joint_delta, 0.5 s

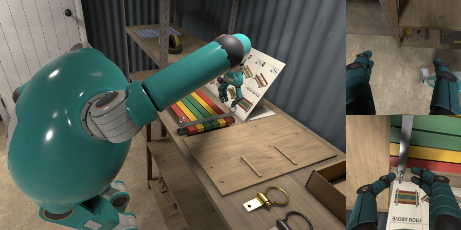R joints 138 31 -115 64 -50 72 128, 588 -6 932, 0 1 -100, -18 98 1, 32, tips 0 -26 145, 12 24 146, -12 24 147. L joints -36 18 8 125 -149 37 -101, 163 372 583, 51 0 -86, 0 -100 0, 126, tips 0 75 145, 12 -74 147, -12 -74 147. Torso joints 402. Base. Camera 6 -721 1441, 34 76 -55, 92 -39 3

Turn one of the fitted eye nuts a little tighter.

R494555569615427507142501t500500500i500501500m500500499
